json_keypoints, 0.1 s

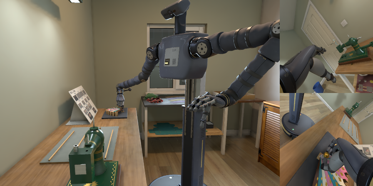R 127 -653 50, 0 0 -100, 40 92 0, 15, tips 18 25 107, 17 68 108, 6 44 74, -10 40 66, -21 39 59. L 338 379 252, 72 0 -70, -70 0 -72, 96, tips 15 12 123, 21 -106 124, 4 -106 125, -13 -107 122, -28 -104 102. Base. Camera 900 828 459, -54 -83 -16, -83 55 -1
{"right": {"points": [126.7, -653.2, 170.0, 120.2, -669.8, 50.0, 134.2, -637.2, 50.0], "thumb": [17.6, 25.3, 106.7], "index": [17.1, 67.8, 107.8], "middle": [6.5, 43.7, 74.2], "ring": [-9.7, 39.8, 65.8], "little": [-21.4, 39.2, 59.5]}, "left": {"points": [251.4, 379.2, 336.0, 297.2, 378.7, 210.8, 377.9, 379.1, 294.1], "thumb": [15.1, 12.0, 123.1], "index": [21.1, -105.7, 124.2], "middle": [4.0, -106.2, 125.3], "ring": [-12.5, -106.9, 121.6], "little": [-28.1, -104.4, 102.2]}, "base": [0.0, 0.0, 0.000]}

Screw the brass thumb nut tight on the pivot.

{"right": {"points": [126.9, -655.1, 172.8, 123.9, -672.2, 52.8, 129.1, -637.0, 52.9], "thumb": [18.2, 25.3, 106.7], "index": [17.0, 67.7, 107.7], "middle": [6.5, 43.5, 73.8], "ring": [-9.7, 39.9, 65.2], "little": [-21.5, 39.3, 59.5]}, "left": {"points": [251.1, 379.6, 335.9, 296.9, 379.0, 210.7, 377.7, 379.5, 294.0]}, "base": [0.0, -0.3, -0.001]}
